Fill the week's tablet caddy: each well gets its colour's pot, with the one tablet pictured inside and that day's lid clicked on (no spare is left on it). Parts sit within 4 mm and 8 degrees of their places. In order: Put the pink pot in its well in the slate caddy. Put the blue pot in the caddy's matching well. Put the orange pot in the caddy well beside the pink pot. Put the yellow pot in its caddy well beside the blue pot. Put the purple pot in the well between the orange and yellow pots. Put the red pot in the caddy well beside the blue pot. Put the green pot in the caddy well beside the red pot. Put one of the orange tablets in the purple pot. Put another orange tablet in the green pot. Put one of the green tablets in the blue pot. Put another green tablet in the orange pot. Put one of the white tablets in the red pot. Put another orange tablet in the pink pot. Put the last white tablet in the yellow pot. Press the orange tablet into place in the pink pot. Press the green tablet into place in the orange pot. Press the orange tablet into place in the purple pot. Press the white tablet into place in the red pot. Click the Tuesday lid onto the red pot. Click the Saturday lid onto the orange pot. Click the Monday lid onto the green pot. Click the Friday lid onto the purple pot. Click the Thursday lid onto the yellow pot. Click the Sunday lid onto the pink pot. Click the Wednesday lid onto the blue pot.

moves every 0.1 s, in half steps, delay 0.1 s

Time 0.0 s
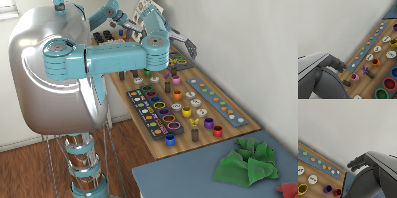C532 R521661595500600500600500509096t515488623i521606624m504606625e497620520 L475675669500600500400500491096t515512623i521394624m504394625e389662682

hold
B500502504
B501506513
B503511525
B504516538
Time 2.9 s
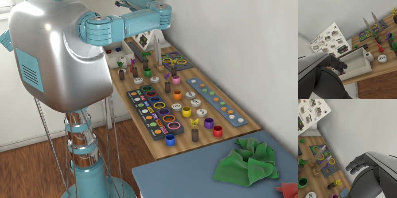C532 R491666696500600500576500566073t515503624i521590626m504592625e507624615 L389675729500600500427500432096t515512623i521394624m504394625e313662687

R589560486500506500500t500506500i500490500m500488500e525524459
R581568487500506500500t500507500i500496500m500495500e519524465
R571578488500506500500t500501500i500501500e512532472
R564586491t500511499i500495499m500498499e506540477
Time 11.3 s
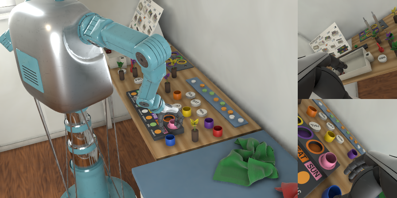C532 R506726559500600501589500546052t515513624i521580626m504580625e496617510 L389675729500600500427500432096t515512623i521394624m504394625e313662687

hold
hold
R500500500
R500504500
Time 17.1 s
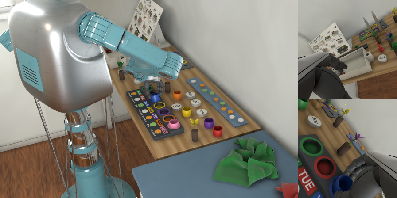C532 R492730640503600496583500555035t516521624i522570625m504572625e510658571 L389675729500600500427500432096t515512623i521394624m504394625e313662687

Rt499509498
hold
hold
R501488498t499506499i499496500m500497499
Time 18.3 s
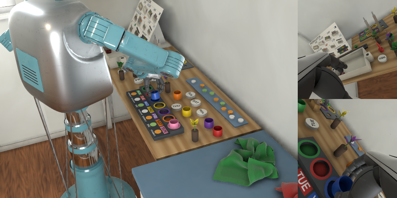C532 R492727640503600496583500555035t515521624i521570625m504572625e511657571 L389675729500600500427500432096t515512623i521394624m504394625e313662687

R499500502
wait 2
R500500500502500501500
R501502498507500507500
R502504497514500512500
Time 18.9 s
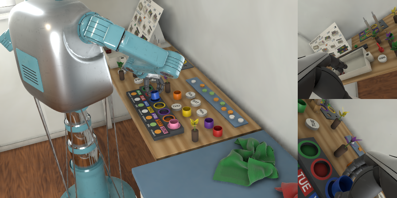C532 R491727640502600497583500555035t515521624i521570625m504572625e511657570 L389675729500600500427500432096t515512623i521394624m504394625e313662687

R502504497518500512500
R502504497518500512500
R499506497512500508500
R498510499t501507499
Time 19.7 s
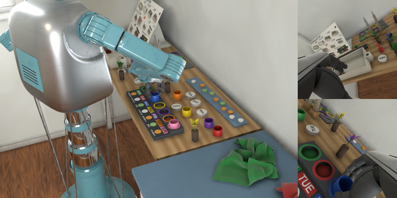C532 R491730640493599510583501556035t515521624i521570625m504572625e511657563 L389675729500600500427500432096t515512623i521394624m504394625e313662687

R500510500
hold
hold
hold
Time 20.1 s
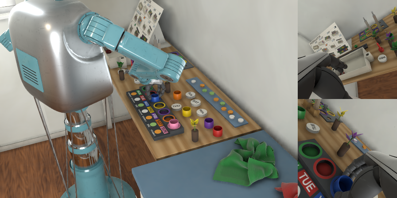C532 R491732640493599510583501555035t515521624i521570625m504572625e511657563 L389675729500600500427500432096t515512623i521394624m504394625e313662687

Rt500504500i500498500m500498500
R500502500t500501500i500499500m500499500
Rt500499500i500501500m500501500
Rt500499500i500502500m500502500
Rt500498500i500503500m500503500
R500496500t500497500i500503500m500503500
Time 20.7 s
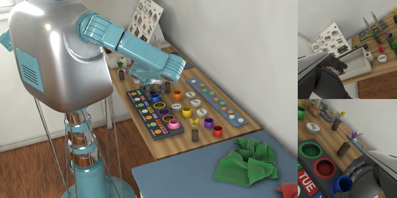C532 R491732640493599510583501555039t515519624i522572626m504574626e511657563 L389675729500600500427500432096t515512623i521394624m504394625e313662687

R502476501500498500500t500496500i500504500m500504500
R503454502498494499500t500498500i500504500
R515440506498488496500t500499500
R533434513498484496500t500499500i500503500m500501500
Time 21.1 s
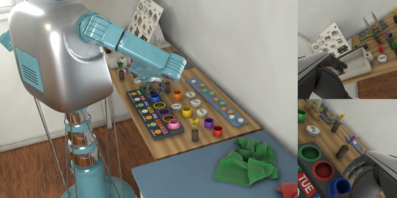C532 R492726640493599509581501558046t515516625i522576626m504578626e513653562 L389675729500600500427500432096t515512623i521394624m504394625e313662687

R551444520496480495500t500497500i500503500m500503500e528444495
R567460526495478497500
R581484531493478495500
R583506530495478494500
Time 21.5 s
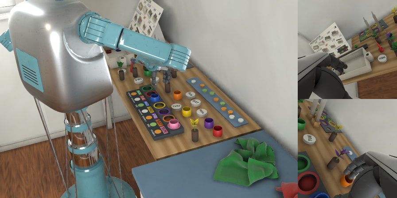C532 R504715644495600505572500570051t515514625i522579626m504580626e518643561 L389675729500600500427500432096t515512623i521394624m504394625e313662687

R573528528496478495500
R557544522496480495500
R539552514498482496500e498508521
R520550506498486496500e496512519
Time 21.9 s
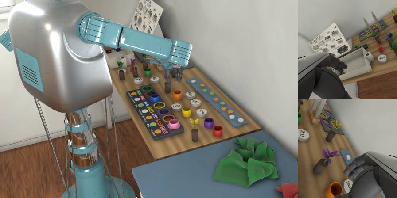C532 R519722649499600501560500580052t515513625i522580626m504581626e518642565 L389675729500600500427500432096t515512623i521394624m504394625e313662687

R508532503499492497500
R500512500
hold
hold
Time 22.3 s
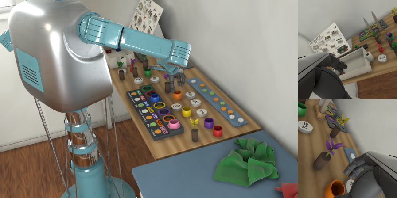C532 R520728650500600500556500583052t515513625i522580626m504581626e518644566 L389675729500600500427500432096t515512623i521394624m504394625e313662687

R500520500
R500540500t500504500i499497500m500497500
R500540500t500506500i499495500m500494500
R500528500i500495500
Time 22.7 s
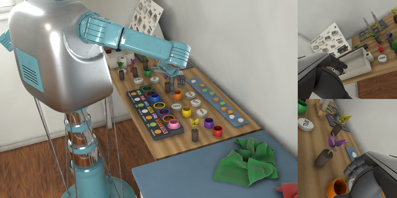C532 R520733650500600500556500583049t515515625i521578626m504579626e516647568 L389675729500600500427500432096t515512623i521394624m504394625e313662687

R500516500t500505500i500495500m500494500
R500506500t500504500i500494500m500494500
Rt500504500i500494500m500494500
Rt500499500i500499500m500494500
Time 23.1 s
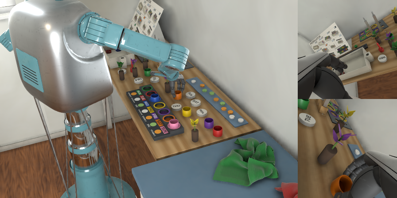C532 R520736650500600500556500583038t515520625i521572626m504572626e516648568 L389675729500600500427500432096t515512623i521394624m504394625e313662687

Rt500503499i500498499m500499499
R501496498t501508499i500496499m500499499
R499476497t501512498i500494499
R498454489500498500500t501509498i500495499
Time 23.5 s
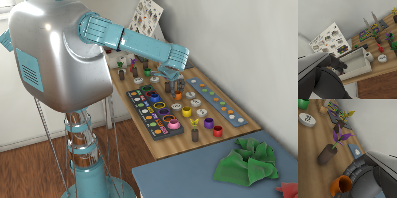C532 R520735650500600500556500583036t515520624i521571625m504571625e516647567 L389675729500600500427500432096t515512623i521394624m504394625e313662687

R493444468500496500500t500508499i500494499m500497499e515460460
R487444445500494500500e512456440
R481454422500494500500t500509499i499493499e504458420
R475466408500494500500t501510498
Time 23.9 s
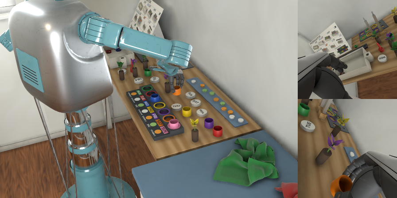C532 R518723641500600500553500585036t515520624i522571625m504571625e518639555 L389675729500600500427500432096t515512623i521394624m504394625e313662687

R474478400499494502500t501511498i499493498m501496499
R472488399499494502500
R472496399500494500500i500492498
R473504397500494500500
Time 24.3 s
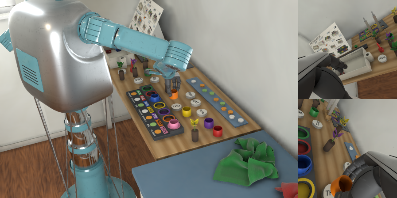C532 R512719620500600500550500587035t515521624i521571625m504571625e513633535 L389675729500600500427500432096t515512623i521394624m504394625e313662687

R475512398499494502500
R477522407499494502500
R482534430
R489538456498496499500
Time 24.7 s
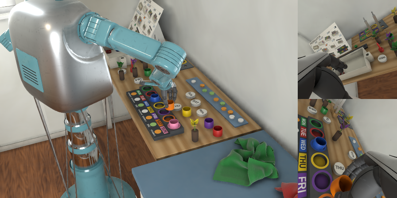C532 R507722599500600500546500589035t515521624i522571625m504571625e506628522 L389675729500600500427500432096t515512623i521394624m504394625e313662687

R495524479
R497508493
hold
hold
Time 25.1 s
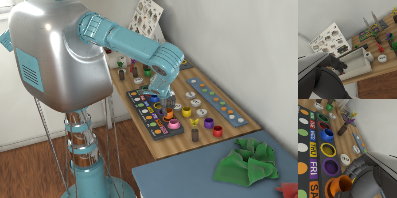C532 R506727595500600500544500590035t515521624i522571625m504571625e506628522 L389675729500600500427500432096t515512623i521394624m504394625e313662687

R500502500
R500504500
R501506498
R501508498
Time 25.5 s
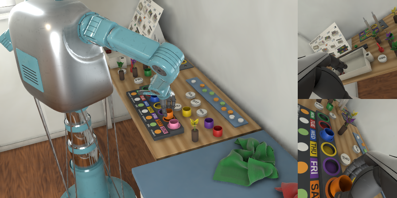C532 R506727595500600500544500590035t515521624i522571625m504571625e506629522 L389675729500600500427500432096t515512623i521394624m504394625e313662687

R500512500
R500512500
R500512500
R500512500
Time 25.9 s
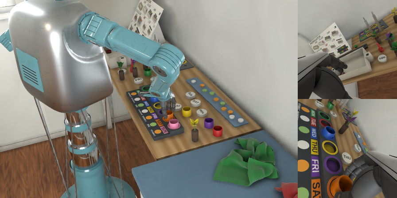C532 R506730595500600500545500590035t515521624i522571625m504571625e506630523 L389675729500600500427500432096t515512623i521394624m504394625e313662687

R500512500
R500510500
hold
hold
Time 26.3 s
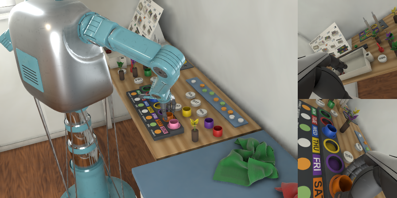C532 R506732595500600500545500590035t515521624i522571625m504571625e507632524 L389675729500600500427500432096t515512623i521394624m504394625e313662687

Ri499493499
R500502500t501505499i500497499m500498499
Rt500499500i501500500m500501500
Ri500501500
Rt500499500i500502500m500502500
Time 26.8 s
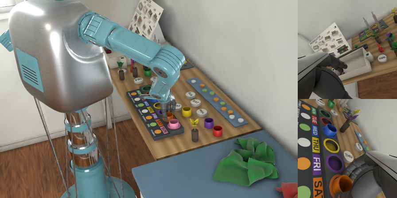C532 R506732595500600500545500590038t515519624i522572625m504572625e507632524 L389675729500600500427500432096t515512623i521394624m504394625e313662687

Rt500498500i499502500m500502500
R500498500t500497500i500503500m500504500
R500480500t500496500i500504500m500505500
R505462503500502500500t500498500
R518460512500504500500
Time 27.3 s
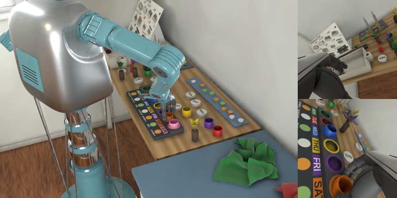C532 R506728595500600500545500589046t515516624i522577625m504577625e506629522 L389675729500600500427500432096t515512623i521394624m504394625e313662687

R533466523500506500500t500499500i500503500m500502500
R555474537502508501500t500498500i499503500m500503500
R569484547500510500500e522504532
R573500550500512500500e528510544
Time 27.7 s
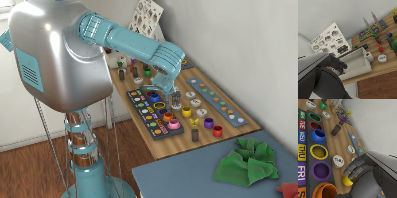C532 R515723601500600500549500587050t515515624i521579625m504580625e508628525 L389675729500600500427500432096t515512623i521394624m504394625e313662687

R568512546500510500500i500501500
R550524534500508500500
R530528520500506500500
R513520509
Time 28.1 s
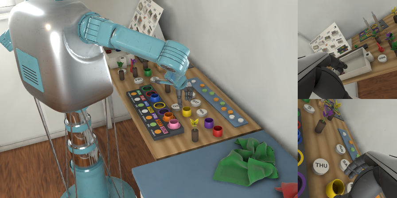C532 R528727610499600500555501583051t515514624i521580625m504581625e513632533 L389675729500600500427500432096t515512623i521394624m504394625e313662687

hold
hold
hold
R498520499
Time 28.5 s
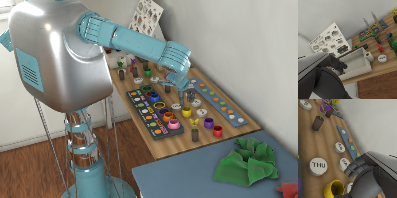C532 R528728610500600500556500583051t515514624i521580625m504581625e513633534 L389675729500600500427500432096t515512623i521394624m504394625e313662687

R500540500t500503500i500497500m500497500
R500542500t500505500i500495500m500495500
R500530500m500495500
R500516500t500505500i500495500m500495500
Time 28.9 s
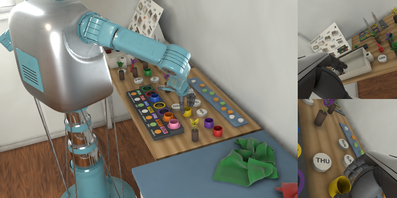C532 R528735610500600500556500583044t515517624i521576625m504576625e513637537 L389675729500600500427500432096t515512623i521394624m504394625e313662687

Rt500504500i500495500m500495500
Rt500504500i500495500m500495500
Rt500501500i500495500m500495500
Ri500499500m500499500
R498496499t501506499i500498499
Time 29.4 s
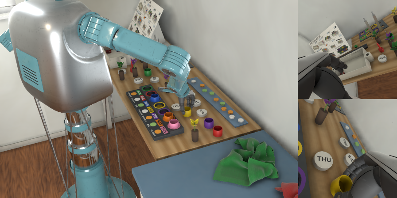C532 R528736610500600500556500583037t515519625i521572626m504571626e513638537 L389675729500600500427500432096t515512623i521394624m504394625e313662687

R497474501t501511498i500496499m500499499
R491448506t501512498i500494499m500497499
R471438514
R447442524i500492499m500495499
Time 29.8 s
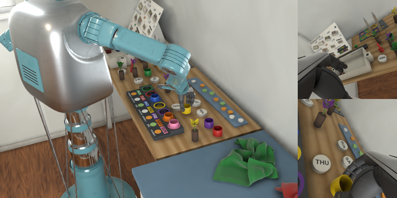C532 R527729611500600500556500583035t515522624i521572625m504572625e513633534 L389675729500600500427500432096t515512623i521394624m504394625e313662687

R423454535
R409472542e508516527
R402494545e512532547
R407512543
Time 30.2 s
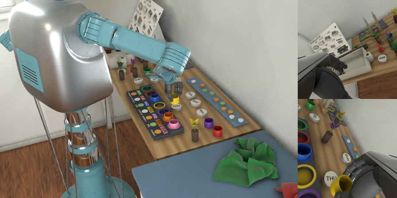C532 R510720619500600500556500583035t515521624i522571625m504571625e514636539 L389675729500600500427500432096t515512623i521394624m504394625e313662687

R430528532
R457536521
R480526508
hold
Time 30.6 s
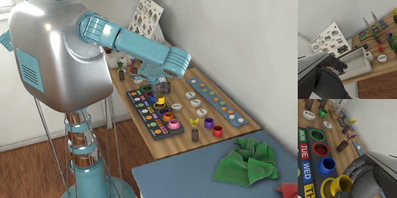C532 R497726625500600500556500583035t515521624i522571625m504571625e514645547 L389675729500600500427500432096t515512623i521394624m504394625e313662687

hold
R500500500
hold
R501504498
R499508497
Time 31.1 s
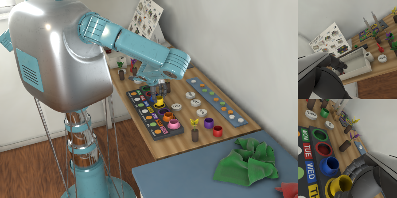C532 R497727625500600500556500583035t515521624i522571625m504571625e514645547 L389675729500600500427500432096t515512623i521394624m504394625e313662687

R499510497
R498510499
R500512500
R500512500
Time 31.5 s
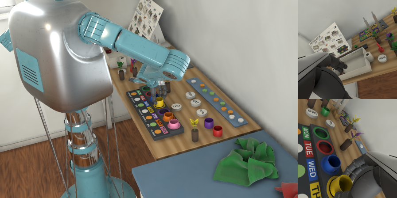C532 R496729624500600500556500583035t515521624i522571625m504571625e513646547 L389675729500600500427500432096t515512623i521394624m504394625e313662687

R500512500
R500510500
R500510500
hold
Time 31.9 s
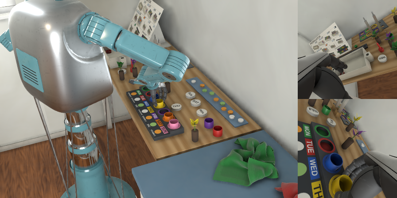C532 R496732624500600500556500583035t515521624i522571625m504571625e513647547 L389675729500600500427500432096t515512623i521394624m504394625e313662687

hold
R500500500t500510498i499494499
Rt500505499i499497499m500498499
R500502500t500499500i501500500m500501500
Ri500501500
Rt500499500i500502500m500502500
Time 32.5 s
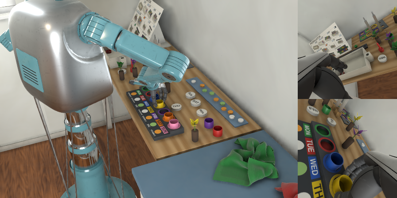C532 R496732624500600500556500583037t515520624i522572625m504572625e513647547 L389675729500600500427500432096t515512623i521394624m504394625e313662687

Rt500498500i500503500m500503500
R500498500t500497500i500504500m500504500
R503478499500502500500t500496500i500504500m500505500
R509458494m500503500
R529454479500506500500t500499500e507458468
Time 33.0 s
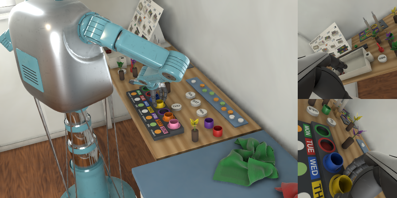C532 R497729624500600500556500583045t515516624i521577625m504577625e513645546 L389675729500600500427500432096t515512623i521394624m504394625e313662687

R549460463501508498500t500498500i500502500m500502500e502450455
R568470450500510500500t500498500i500503500m500503500
R578478442500510500500
R583486438500510500500
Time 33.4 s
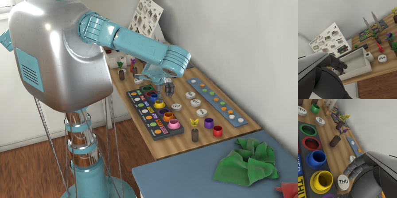C532 R508721616500600500561500579050t515514624i521579625m504580625e512634534 L389675729500600500427500432096t515512623i521394624m504394625e313661687

R583490438500510500500
R585494439500510500500
R583500438500512500500
R584506436500512500500
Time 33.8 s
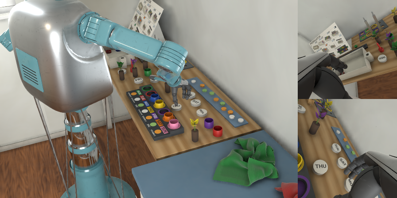C532 R526719602500600500567500574051t515514624i521580625m504581625e508627525 L389675729500600500427500432096t515512623i521394624m504394625e313661686

R583510438500510500500
R582516440498510499500
R577522444498510499500
R558530455500510500500
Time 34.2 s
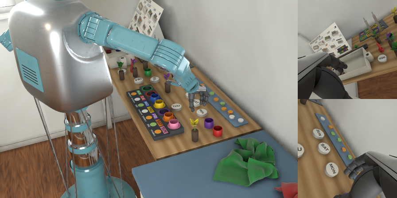C532 R544722589500600500573500569051t515514624i521580625m504581625e507625522 L389675729500600500427500432096t515512623i521394624m504394625e313661687

R537534470500508500500
R519522486
hold
R500500500
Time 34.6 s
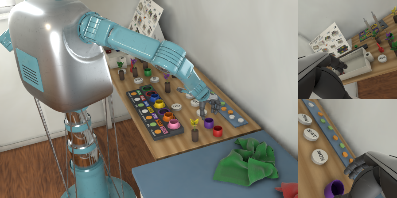C532 R551728584500600500576500566051t515514624i521580625m504581625e508627524 L389675729500600500427500432096t515512623i521394624m504394625e313661687

hold
R500504500
R502522501
R501538503t500504500i500497500m500497500
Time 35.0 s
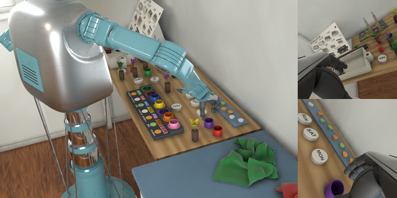C532 R551728584500600500576500566051t515514624i521580625m504581625e508628525 L389675729500600500427500432096t515512623i521394624m504394625e313661687

R499540502t500506500i500495500m500495500e510522521
R500530500m500495500
R500514500t500505500i500495500m500495500
R498506499t500504500i500495500m500495500
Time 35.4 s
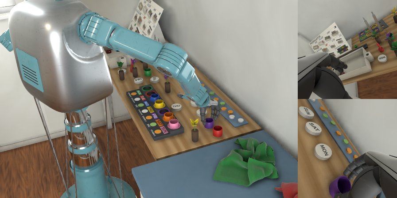C532 R551736584500600500575500566042t515519624i521576626m504576625e509632528 L389675729500600500427500432096t515512623i521394624m504394625e313662687

Rt500504500i500495500m500495500
Rt500499500i500498500m500495500
Rt500502500m500499500
R499496502t501507499i499496499m500499499
R496472502500498500500t501511498i499494499
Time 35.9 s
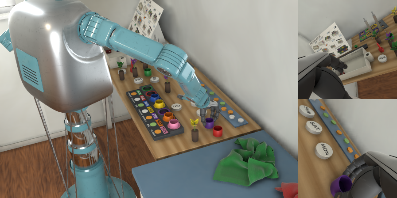C532 R551736584500600500576500566037t515519625i521572626m504572626e509632528 L389675729500600500427500432096t515512623i521394624m504394625e313662687

R492446504500496500500t501508498i500496499
R472430512500492500500t500508498i500494499m500497499
R449426526500490500500t500507499
R429438536500488500500t500508499m500496499
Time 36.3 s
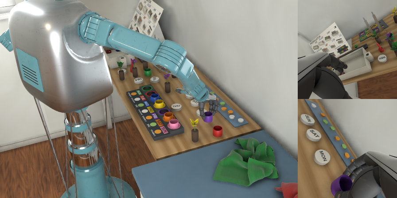C532 R547724586500600500573500569035t515522624i521572625m504572625e506624522 L389675729500600500427500432096t515512623i521394624m504394625e313662687

R415454546500488500500t500509499i500493499
R406470550500488500500t500511498
R403484550500488500500
R402498552502488501500t501511498i499493498m501496499
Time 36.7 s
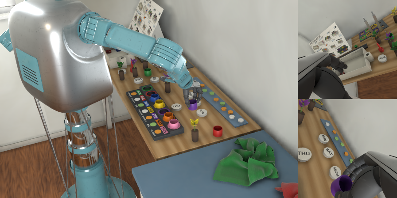C532 R528715596501600500567500575035t515521624i522571626m504572625e505623520 L389675729500600500427500432096t515512623i521394624m504394625e313662687

R404510553501488503500
R407526551499488502500
R416540545500488500500e528546555
R440550532502490501500
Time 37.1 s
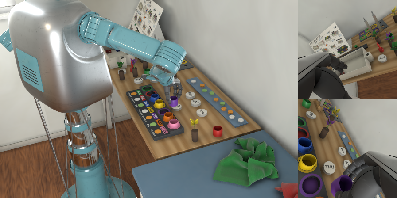C532 R508718606500600500560500580035t515521624i521571625m504572625e510631529 L389675729500600500427500432096t515512623i521394624m504394625e313662687

R468550519500492500500
R484534506
R494512501
hold
